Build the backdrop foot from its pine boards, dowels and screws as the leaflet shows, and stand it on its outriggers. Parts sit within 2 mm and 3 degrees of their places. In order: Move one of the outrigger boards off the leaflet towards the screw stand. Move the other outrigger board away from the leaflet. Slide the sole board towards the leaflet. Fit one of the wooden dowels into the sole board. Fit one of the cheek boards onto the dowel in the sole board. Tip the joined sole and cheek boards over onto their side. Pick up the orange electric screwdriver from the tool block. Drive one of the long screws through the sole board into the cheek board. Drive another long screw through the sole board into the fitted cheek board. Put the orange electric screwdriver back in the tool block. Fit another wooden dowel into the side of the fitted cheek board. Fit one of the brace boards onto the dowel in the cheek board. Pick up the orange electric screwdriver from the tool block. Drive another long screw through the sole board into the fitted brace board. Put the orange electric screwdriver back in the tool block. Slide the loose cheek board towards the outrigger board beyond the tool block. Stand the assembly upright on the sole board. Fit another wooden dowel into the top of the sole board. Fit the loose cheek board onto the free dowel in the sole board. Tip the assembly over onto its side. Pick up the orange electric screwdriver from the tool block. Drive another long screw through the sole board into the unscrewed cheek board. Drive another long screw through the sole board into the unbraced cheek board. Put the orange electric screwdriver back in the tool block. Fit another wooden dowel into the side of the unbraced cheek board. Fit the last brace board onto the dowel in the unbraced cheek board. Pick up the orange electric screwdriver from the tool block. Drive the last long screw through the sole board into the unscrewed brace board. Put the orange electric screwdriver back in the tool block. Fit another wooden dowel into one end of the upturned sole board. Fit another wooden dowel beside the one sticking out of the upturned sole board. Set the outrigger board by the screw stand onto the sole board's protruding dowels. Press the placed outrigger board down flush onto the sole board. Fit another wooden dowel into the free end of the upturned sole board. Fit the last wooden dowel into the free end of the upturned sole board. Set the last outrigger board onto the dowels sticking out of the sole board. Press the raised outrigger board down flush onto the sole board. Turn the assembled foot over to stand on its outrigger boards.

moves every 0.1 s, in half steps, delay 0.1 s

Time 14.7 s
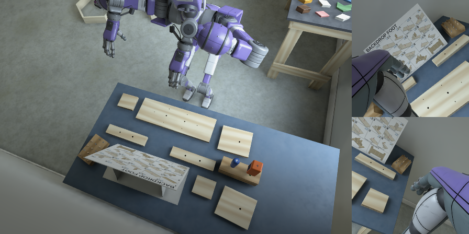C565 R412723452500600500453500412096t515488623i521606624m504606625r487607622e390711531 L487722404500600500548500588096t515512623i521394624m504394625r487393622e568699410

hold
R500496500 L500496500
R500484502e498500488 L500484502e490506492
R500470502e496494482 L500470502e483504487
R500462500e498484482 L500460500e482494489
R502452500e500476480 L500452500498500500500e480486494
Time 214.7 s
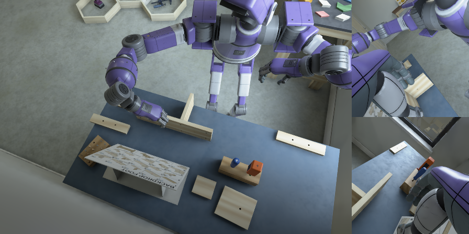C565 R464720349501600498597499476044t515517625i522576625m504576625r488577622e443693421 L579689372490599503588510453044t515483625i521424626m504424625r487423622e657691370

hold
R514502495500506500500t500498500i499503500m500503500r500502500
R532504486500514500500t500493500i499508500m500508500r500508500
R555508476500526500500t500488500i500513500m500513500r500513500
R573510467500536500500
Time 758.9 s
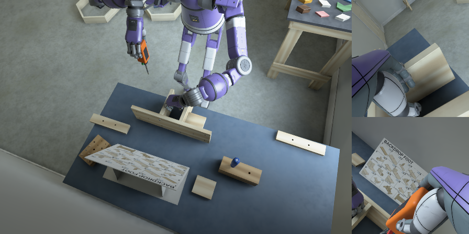C565 R453687412500600497477497403034t519522624i516571625m504570625r488570621e403669481 L481770387499600500592501462029t515475624i521431625m505433625r487430622e560733419

Lm499497501
hold
Lt500505500i500495500m500492500r500495500
Lt500507500i500493500m500488500r500493500
Lm500488500
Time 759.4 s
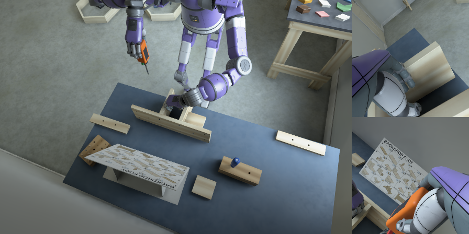C565 R453687412500600497477497403034t519522624i516571625m504570625r488570621e403669481 L481770387499600500592501462033t515477624i521428625m504430625r487427622e560733419

Lt500508500m500487500
Lt500510501m499487501
Lt500512501m499486501
Lt500514501m499486501
Lt500515501m499485502
Lt500516501m499484502
Lt500518501m499483502
Lt500519500m499482501
Lt500520500
Lt500521500m499481502
Lt500523500m499480502
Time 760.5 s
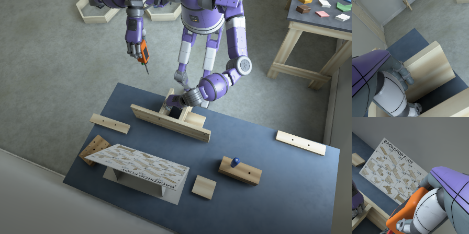C565 R453687412500600497477497403034t519522624i516571625m504570625r488570621e403669481 L481770387499600500592501462036t515476624i521424625m504427625r487423622e560733419

Lt500524499m499479501
Lt500525499m499479501
Lt500526499m498477501
Lt500526499
Lt501527498m498478500
Lt501527498
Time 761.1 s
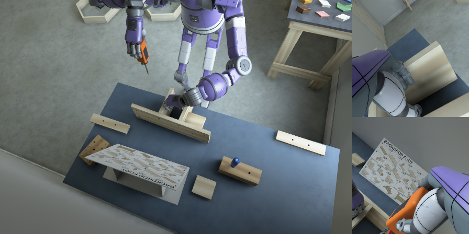C565 R452687412500600497477497403034t519522624i516571625m504570625r488570621e403669481 L481770388498600500592502462038t514478624i521424625m504426625r487423622e560733419

Lt502528498
Lt502530498m498477500
Lt502529498m498476500
Lt503528498
Lt504526498m498475500
Lt504524498m498474500
Lt505522498
Lt505521498m498473500
Lt506519499
Lt506519499
L500502500m498474500
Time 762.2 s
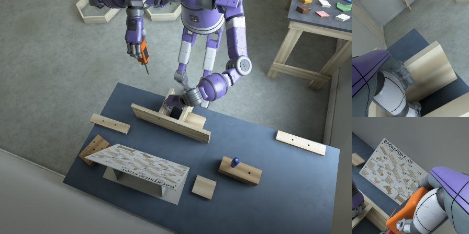C565 R453687412500600497477497403034t519522624i516571625m504570625r488570621e403669481 L481770387499600500592501461035t516474622i521424625m504424625r487423622e560733419

Lm497475500
hold
Lt503523502i500501501m498485501r500502500
Lt500512503i500504500m499501500r500505500
Lt499504503i500505500m500504500r500505500
Lt499504502i500506500m500505500r500505500
Lt499499500m500505499
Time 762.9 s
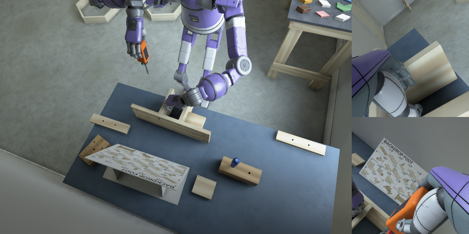C565 R452687412500600497477497403034t519522624i516571625m504570625r488570621e403669481 L481770387499600500592501462035t516478624i521429625m504427626r487428622e560733419

Lt500498500i500502500m500502499
Lt501486497i500507498m500505498
Lt502477493i500513496m500507498
Lt499501500i500499500m500500501
hold
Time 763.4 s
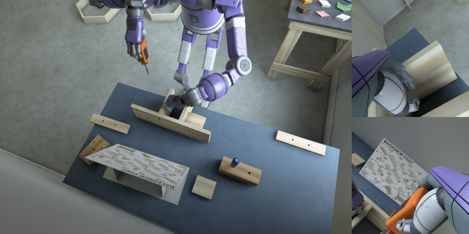C565 R453687412500600497477497403034t519522624i516571625m504570625r488570621e403669481 L481770387499600500592501462010t517462620i521439623m504434624r487430622e560733419

hold
L500496500m500499500
L500490500t500502501
L500478500e504486493
L500464500
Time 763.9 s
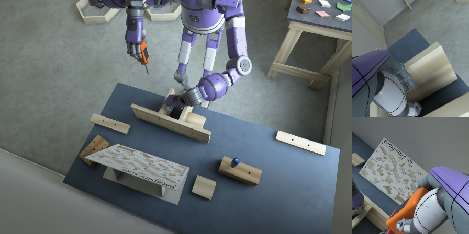C565 R452687412500600497477497403034t519522624i516571625m504570625r488570621e403669481 L481767387499600500592501462030t515476624i521431625m504431625r487430622e560732418

L500454500
L500452503
L499460502
L500474500
L500486500
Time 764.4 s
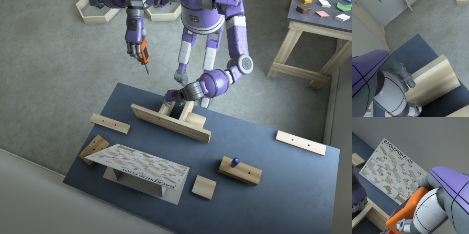C565 R453687412500600497477497403034t519522624i516571625m504570625r488570621e403669481 L481757387499600500592501462030t515476625i521431625m504431625r487430622e560727416

hold
L500500500
hold
Lt500501500i500498500m500499500r500499500
L500496497500494500500t500507500i500493500m500493500r500493500
L498490493500486500500
L495480488500472500500i500495500
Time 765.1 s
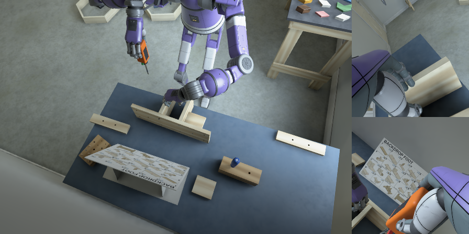C565 R452687412500600497477497403034t519522624i516571625m504570625r488570621e403669481 L481755387499600500594501465037t515479625i521427625m504427625r487426622e560727416

L492474482500458500500
L491472479500450500500
L491476477500448500500
L490484475500446500500
L488492477500446500500
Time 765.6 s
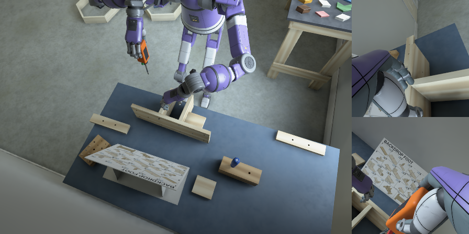C565 R453687412500600497477497403034t519522624i516571625m504570625r488570621e403669481 L479749381499600500600501507043t514482625i521424625m504424625r487423622e563726416

L490498478500444500500
L490500475500444500500
L490508475500446500500
L488516477500446500500
L490530478500446500500
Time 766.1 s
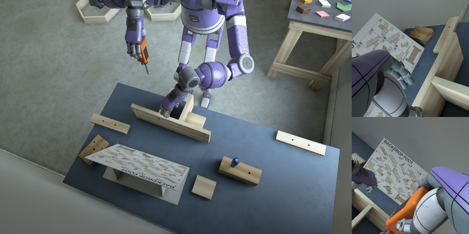C565 R453687412500600497477497403034t519522624i516571625m504570625r488570621e403669481 L476750375500600500583500556043t514482625i521424625m504424625r487423622e561727416

L491540479500448500500e481516507
L493538483500460500500e483512504
L494526489499474502500
L497514495500486500500
hold
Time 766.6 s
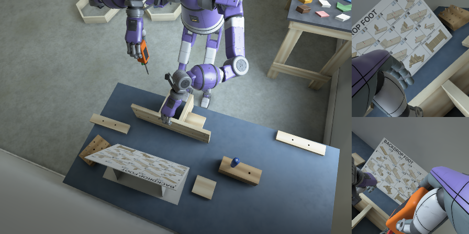C565 R452687412500600497477497403034t519522624i516571625m504570625r488570621e403669481 L474758370499600500556500583043t514482625i521424625m504424625r487423622e556731417

hold
L502510501
L500522500
L500538500
L499550502
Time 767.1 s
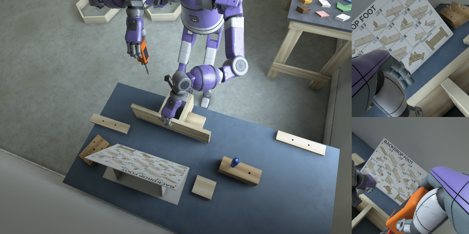C565 R453687412500600497477497403034t519522624i516571625m504570625r488570621e403669481 L474762370499600501556500583043t514482625i521424625m504424625r487423622e555732418

L502558501
L502560501
L500552500
L500540500
L500528500
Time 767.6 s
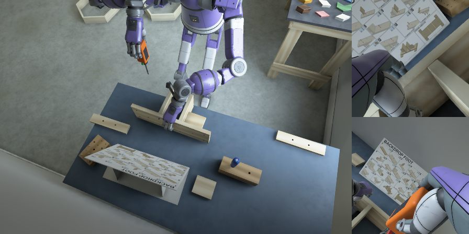C565 R453687412500600497477497403034t519522624i516571625m504570625r488570621e403669481 L474777370499600501556500583043t514482625i521424625m504424625r487423622e556738421

L500516500
hold
L502502501
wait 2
Lt501495500i500502500m500503500r500503500
Lt501493500i500504500m500505500r500505500
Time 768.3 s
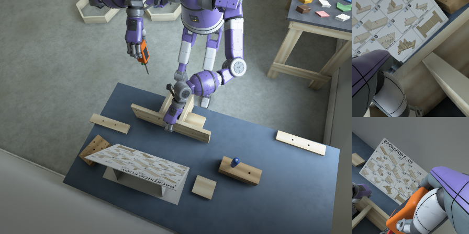C565 R453687412500600497477497403034t519522624i516571625m504570625r488570621e403669481 L474780370499600501556500583043t514482625i521424625m504424625r487423622e556739422

Li500504500m500505500r500505500
Lt500495500i500504500m500505500r500506500
Lt500496500i500504500m500505500r500506500
Lt500496500i500504500m500505500r500506500
Lt500495500i500504500m500505500r500506500
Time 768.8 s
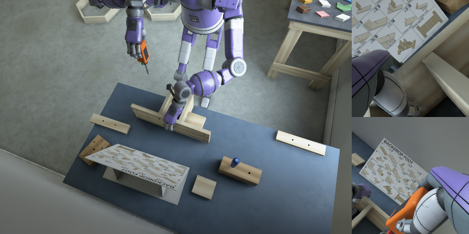C565 R453687412500600497477497403034t519522624i516571625m504570625r488570621e403669481 L474780370499600501556500583027t515474625i521430625m504432625r487432622e556739422

Lt500495500i500504500m500505500r500506500
Lt499495500i500504500m500505500r500506500
Lt500495500i500499500m500503500r500506500
Lt500495500m500500499r500506500
Lt501491497i500505499m500504499r501502499
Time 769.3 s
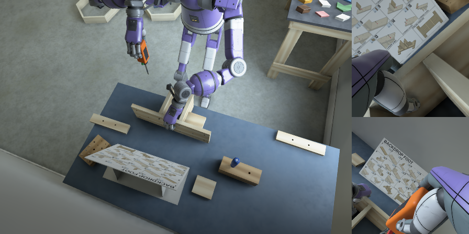C565 R452687412500600497477497403034t519522624i516571625m504570625r488570621e403669481 L474780370499600501556500583017t515468625i521434625m504437626r487440622e556739422

Lt503471487i500518495m500510496
Lt507455473i499528489m501516493r501501499
Lt508452467i499529486m501517491r501509496
Li500530487m501518492
Lt507453468
